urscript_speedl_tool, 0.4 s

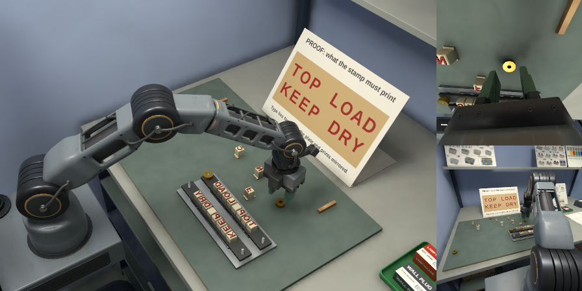R 165 1002 883, 0 100 1, 75 1 -66, 39. Base. Camera 1070, 0 69 73, 100 0 0

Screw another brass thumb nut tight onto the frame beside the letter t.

speedl(in_tool([0.002, 0.003, 0.040, 0.00, 0.00, -0.06]), a=5)
rq_move(150)
set_base([0.000, 0.000, 0.000])
